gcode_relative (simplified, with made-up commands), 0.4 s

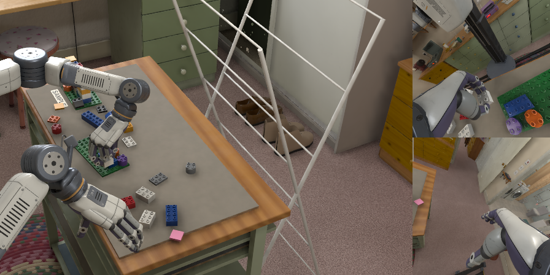R 616 -107 295, 0 0 -100, 100 0 0, 96, tips 15 -12 123, 21 106 124, 4 106 125, -13 107 122, -28 104 102. L 485 380 91, 1 0 -100, 70 72 0, 28, tips 15 -24 124, 24 -67 125, 6 -67 125, -10 -41 61, -22 -40 55. Base. Camera 855 -947 1214, -5 79 -61, 100 9 4

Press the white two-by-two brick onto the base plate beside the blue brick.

T2 G91 G1 X-35.2 Y78.1 Z5.2 A0.0 B0.1 C-1.6 S13.9
